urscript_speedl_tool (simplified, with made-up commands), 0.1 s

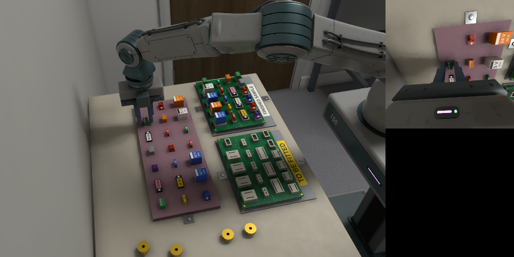R -134 710 741, 1 100 -1, 98 0 22, 21. Base. Camera 730, 0 71 70, 100 0 0

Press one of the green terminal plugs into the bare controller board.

speedl(in_tool([-0.003, 0.001, 0.005, 0.00, 0.00, 0.00]), a=5)
rq_move(207)
set_base([0.000, 0.000, 0.00])
